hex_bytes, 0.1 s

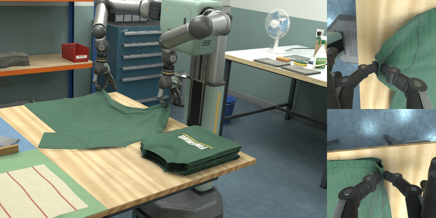R -299 681 2321, 0 100 1, 78 -1 62, 0, tips 0 -8 146, 23 87 141, 0 9 148, -23 78 145. L 60 643 1988, 0 100 -1, -77 0 -63, 0, tips 0 6 142, 23 -79 144, 0 -11 145, -23 -79 144. Base. Camera 733, 2 32 95, 100 -8 0

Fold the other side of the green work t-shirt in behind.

8007F7800800800800FFF8008008008008008008008008008008008007FE8167FC800800800FFF800800800800800800800800800800800800800800800
